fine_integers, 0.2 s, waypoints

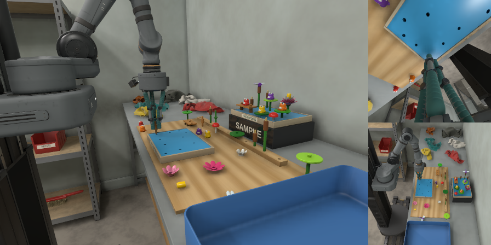R 350 159 66, -2 0 -100, 1 -100 0, 13. Base. Camera 220 -595 279, 30 92 -26, 95 -32 -5
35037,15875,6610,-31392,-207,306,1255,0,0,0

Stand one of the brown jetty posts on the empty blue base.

35162,15943,6210,-31384,-198,276,782,1,7,0
